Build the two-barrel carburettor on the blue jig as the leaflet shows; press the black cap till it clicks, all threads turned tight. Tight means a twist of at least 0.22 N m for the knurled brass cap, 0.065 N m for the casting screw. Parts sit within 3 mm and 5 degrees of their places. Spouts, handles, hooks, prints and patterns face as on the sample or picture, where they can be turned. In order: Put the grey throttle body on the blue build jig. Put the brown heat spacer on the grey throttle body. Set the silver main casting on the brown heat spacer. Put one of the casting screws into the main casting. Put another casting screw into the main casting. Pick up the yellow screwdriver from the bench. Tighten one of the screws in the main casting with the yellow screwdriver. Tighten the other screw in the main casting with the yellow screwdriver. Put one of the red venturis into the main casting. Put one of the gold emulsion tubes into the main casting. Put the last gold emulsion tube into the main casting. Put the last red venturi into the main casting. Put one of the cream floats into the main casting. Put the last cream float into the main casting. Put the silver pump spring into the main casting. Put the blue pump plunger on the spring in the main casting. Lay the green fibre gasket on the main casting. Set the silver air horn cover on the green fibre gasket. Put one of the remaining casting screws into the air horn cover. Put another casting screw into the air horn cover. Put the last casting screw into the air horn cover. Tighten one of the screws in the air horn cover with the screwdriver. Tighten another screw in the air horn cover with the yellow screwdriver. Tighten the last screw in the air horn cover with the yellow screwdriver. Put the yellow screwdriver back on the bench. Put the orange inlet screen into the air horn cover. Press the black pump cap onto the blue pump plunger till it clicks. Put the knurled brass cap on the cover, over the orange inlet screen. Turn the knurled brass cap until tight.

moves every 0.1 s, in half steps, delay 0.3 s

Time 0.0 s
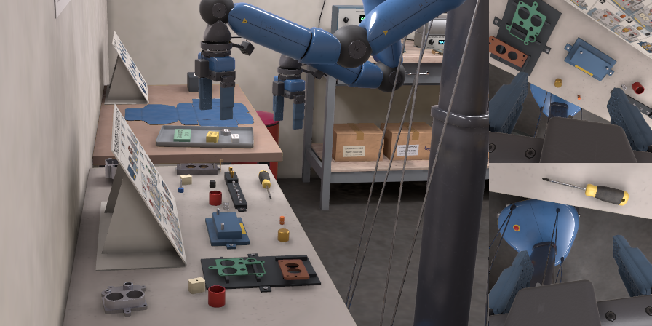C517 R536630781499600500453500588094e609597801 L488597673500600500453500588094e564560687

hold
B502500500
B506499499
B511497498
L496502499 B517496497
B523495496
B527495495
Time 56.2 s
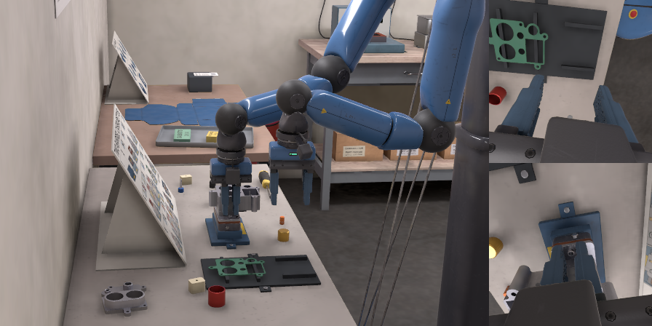C517 R497659685500600500401500487014e560585732 L530639644500600500600500505060e607599654

R500476498
R500486500
R500492500
R500496500
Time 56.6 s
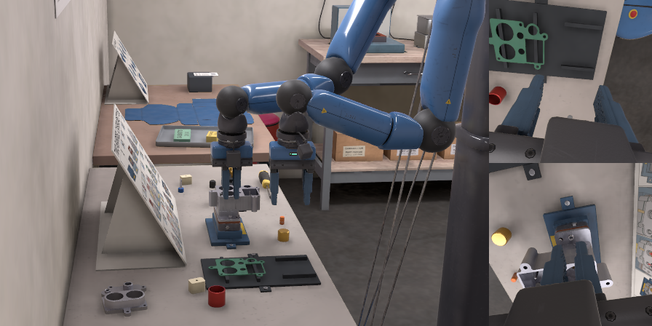C517 R497651686500600500401500487014e561586733 L530639644500600500600500505060e607599654

hold
hold
hold
R505484516500514500536
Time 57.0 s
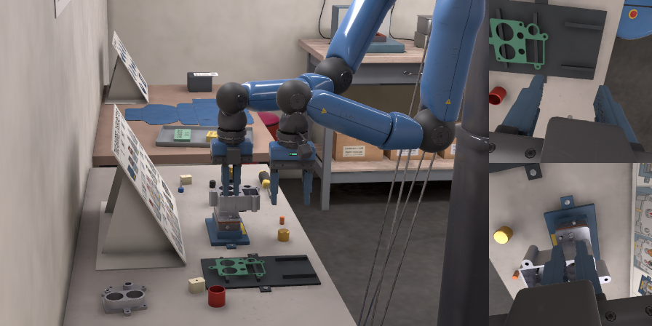C517 R497649686500600500401500487014e561586733 L530639644500600500600500505060e607599654

R509472537500532500500
R518476571500554500500
R526486600500574500500
R532494616500588500500
R532500618500598500500
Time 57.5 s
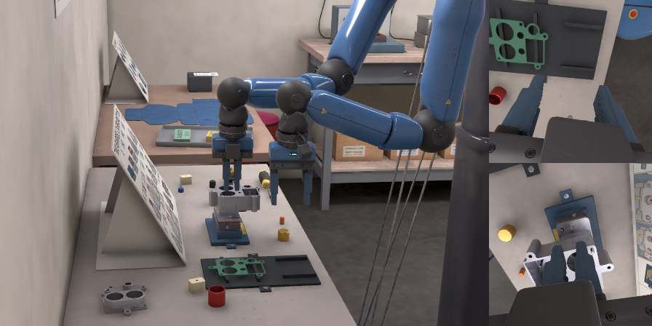C517 R498646689500600500400500498014e563588736 L530639644500600500600500505060e607599654

R529502614502602500500
R527500608502602498500
R527500604502602498500
R527502604502602500500
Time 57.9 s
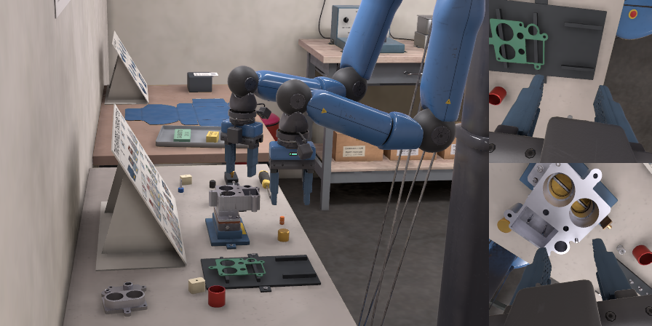C517 R505644716499600499425500566050e578596752 L530639644500600500600500505060e607599654

R529504604502602500500
R529506604500600500500
R527512604500600500500
R527522604502602500500
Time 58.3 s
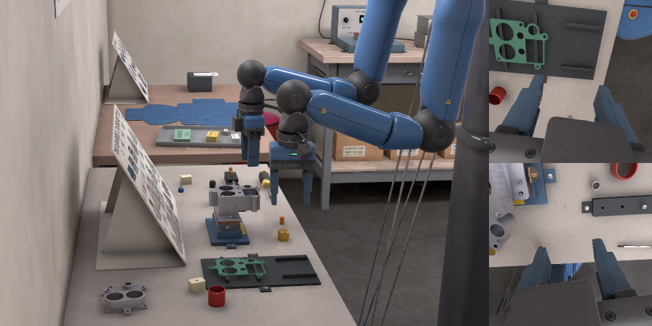C517 R511645739500600500493500600050e588599760 L530639644500600500600500505060e607599654

R527534606502602500500
R525544604502596500500
R524550594502584500500
R521548583502570500500
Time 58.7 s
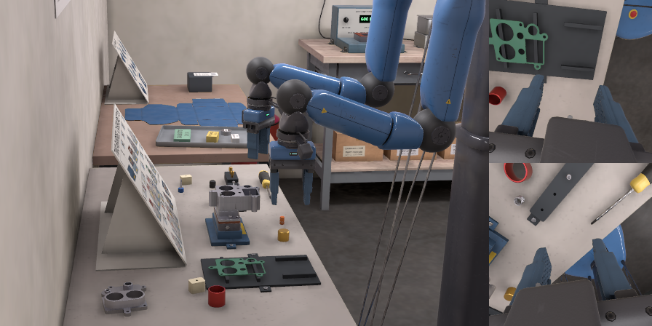C517 R516647759500600500558500582050e595600762 L530639644500600500600500505060e607599654

R517536561502550500500
R509524539502530500500
R506516524502518500500
R503510516500510500500
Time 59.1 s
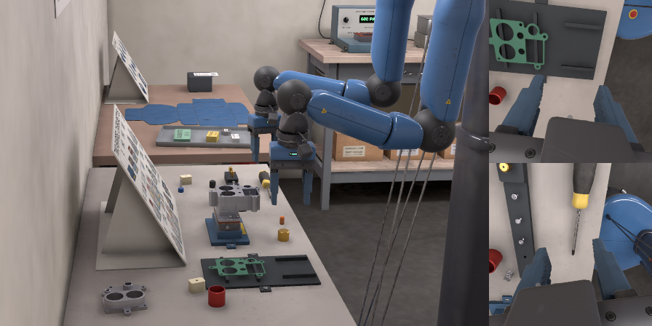C517 R522658782500600500597500526050e599600762 L530639644500600500600500505060e607599654

R503506510500506500500
R500502506
hold
hold
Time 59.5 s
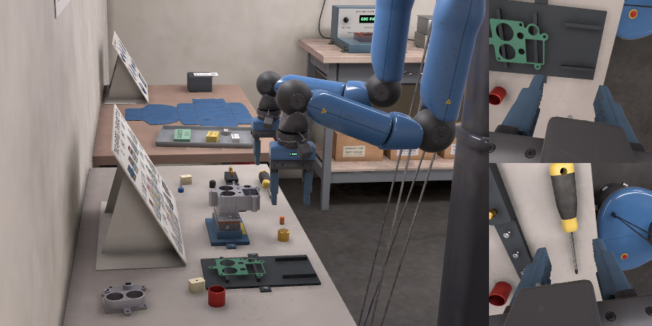C517 R523661786500600500599500513050e599600762 L530639644500600500600500505060e607599654

R500500500
hold
R500504500
R500530500500504500500
R500556498500508500500
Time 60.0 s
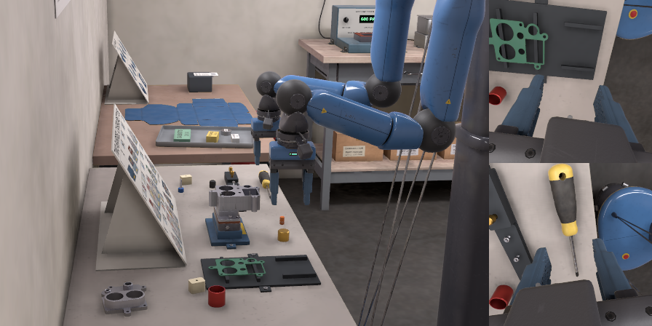C517 R523662787500600500599500512050e599600763 L530639644500600500600500505060e607599654

R500564498500506500500
R500558500500504500500
R500550500
R500538500
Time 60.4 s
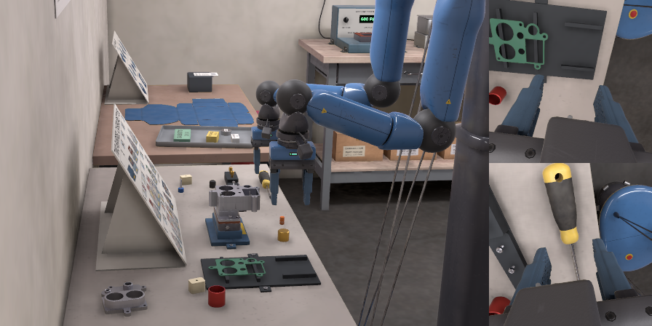C517 R523670787501600500600499509050e598600763 L530639644500600500600500505060e607599654

R500520500
R500506500
hold
R502500500500500502460
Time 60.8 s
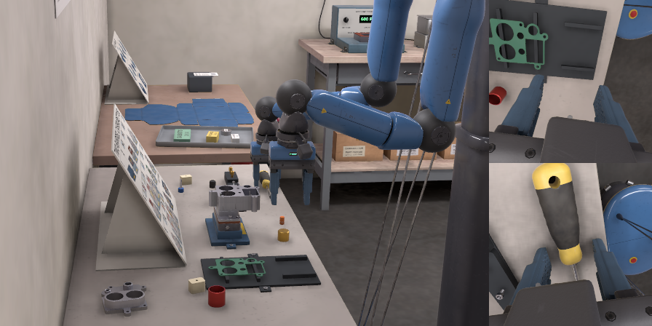C517 R523680787501600500600499508050e596600763 L530639644500600500600500505060e607599654

R502500500500500502460
R500500500500500500460
R500498500500500500460
R500500500500500500471
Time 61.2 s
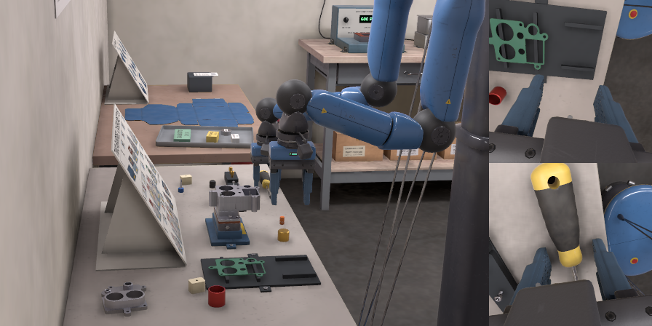C517 R523680787500600500600500508043e596600763 L530639644500600500600500505060e607599654

R500500500
hold
hold
hold
hold
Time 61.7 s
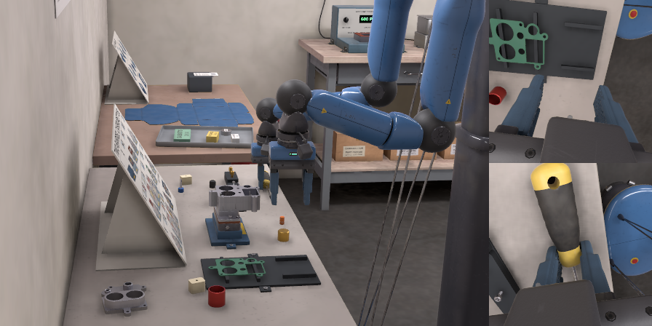C517 R523680787500600500600500508025e596600763 L530639644500600500600500505060e607599654

R500476500
R502452496500496500500 L500498504500502502490
R504454476496478498500 L502488520506514505500
R504464452490456499500 L503478538513528511500
R507464433484434501500 L503468556519544516500
R510460421478416504500 L502462570526558522500
